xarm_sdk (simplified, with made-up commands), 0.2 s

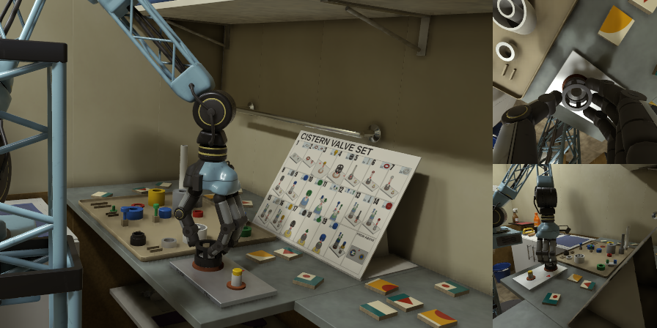R 175 -462 69, -1 0 -100, -75 -66 0, 51, tips 0 -35 176, 30 27 177, 0 40 179, -30 28 177. Base. Camera -818 -86 447, 89 -41 -19, -40 -91 6
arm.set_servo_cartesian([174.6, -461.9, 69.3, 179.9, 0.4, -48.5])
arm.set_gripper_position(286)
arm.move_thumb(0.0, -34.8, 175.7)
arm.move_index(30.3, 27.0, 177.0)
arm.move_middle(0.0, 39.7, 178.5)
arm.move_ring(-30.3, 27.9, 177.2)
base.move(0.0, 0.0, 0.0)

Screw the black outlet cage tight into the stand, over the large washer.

arm.set_servo_cartesian([175.4, -462.6, 69.2, 179.9, 0.4, -74.5])
arm.set_gripper_position(202)
arm.move_thumb(0.0, -27.8, 174.8)
arm.move_index(30.3, 28.0, 177.0)
arm.move_middle(0.0, 30.8, 177.6)
arm.move_ring(-30.3, 29.0, 177.2)
base.move(-0.1, 0.0, 0.0)
